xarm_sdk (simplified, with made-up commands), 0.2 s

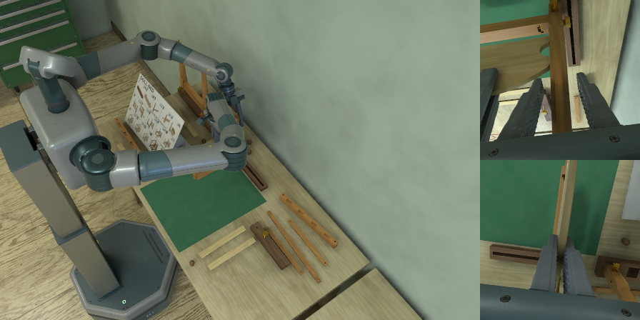R 595 -84 1019, -3 0 -100, 1 100 0, 9. L 706 -79 1054, -3 -44 -90, 100 -1 -3, 48. Base. Camera 5 -1095 2448, 35 49 -80, 83 -56 2
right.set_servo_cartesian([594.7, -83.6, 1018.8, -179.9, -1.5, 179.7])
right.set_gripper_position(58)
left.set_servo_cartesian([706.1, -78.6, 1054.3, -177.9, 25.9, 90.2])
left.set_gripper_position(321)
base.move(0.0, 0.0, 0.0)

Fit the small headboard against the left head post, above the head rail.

right.set_servo_cartesian([595.2, -83.4, 1019.3, -179.9, -1.4, 179.8])
right.set_gripper_position(0)
left.set_servo_cartesian([706.6, -76.9, 1058.5, -178.1, 25.8, 90.1])
base.move(-0.1, 0.2, 0.0)
